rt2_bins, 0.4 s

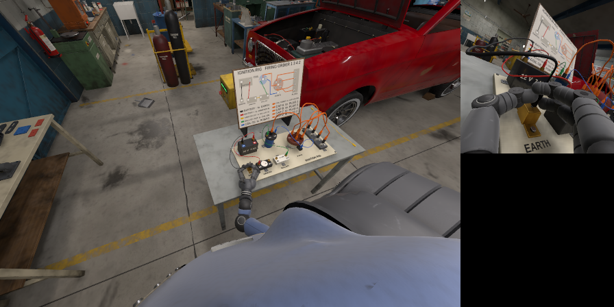R 575 -387 888, 82 -55 14, -55 -73 41, 0, tips 0 -10 159, 15 0 158, -15 12 161. Base. Camera 118 -36 1723, 56 -26 -79, -43 -90 0

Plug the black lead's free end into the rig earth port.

0 129 128 129 128 128 128 255 128 115 137 128 136 132 128 144 136 128 128 128
